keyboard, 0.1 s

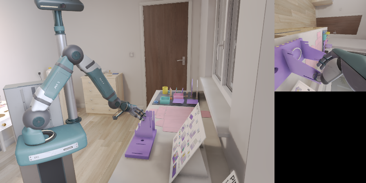R 11 508 1142, 73 67 -11, 19 -4 98, 24, tips 15 28 124, 21 66 125, 4 66 125. Base. Camera 669, -1 28 96, 100 5 0

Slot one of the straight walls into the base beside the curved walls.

> d1 w2
